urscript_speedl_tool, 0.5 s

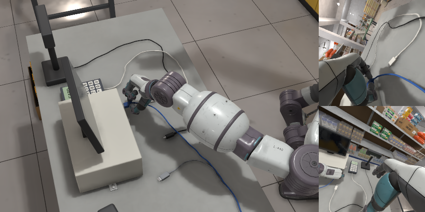R 40 784 1143, 0 100 0, -100 0 9, 119, tips 21 -14 152, 30 130 154, 6 130 155. L -115 1104 952, -52 85 -7, 33 13 -94, 4, tips 24 -40 132, 27 -73 135, 9 -56 78. Camera 1152, -1 76 65, 100 1 0

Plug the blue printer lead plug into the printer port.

speedl(in_tool([0.000, 0.000, 0.000, 0.00, 0.00, 0.00]), a=5) # right
rq_move(0) # right
set_thumb([0.000, 0.000, 0.000]) # right
set_index([0.000, 0.000, 0.000]) # right
set_middle([0.000, 0.000, 0.000]) # right
speedl(in_tool([-0.017, 0.001, 0.011, 0.00, 0.00, 0.00]), a=5) # left
rq_move(255) # left
set_thumb([0.000, -0.019, -0.010]) # left
set_index([0.004, 0.018, -0.010]) # left
set_middle([-0.001, 0.001, 0.003]) # left
